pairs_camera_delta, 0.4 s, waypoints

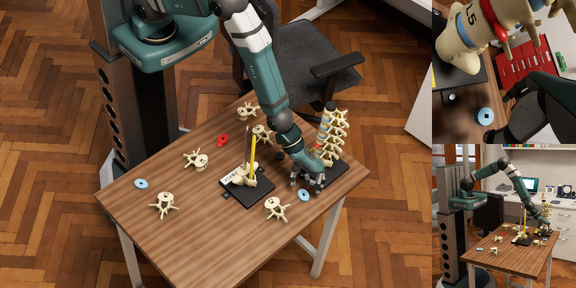R 265 126 1664, -12 83 54, 94 27 -21, 38, tips 15 10 124, 15 83 125, 6 43 74. Base. Camera 2183, 0 -63 -78

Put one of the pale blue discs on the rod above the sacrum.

position x=-1 y=+9 z=+11 rotation rx=+0.0 ry=+0.1 rz=+0.0 grip=-9 thumb thumb_x=+0 thumb_y=+6 thumb_z=+0 index index_x=+0 index_y=-7 index_z=+0 middle middle_x=+0 middle_y=+0 middle_z=+0 | base forward=+0 left=+0 turn_left=+0.0
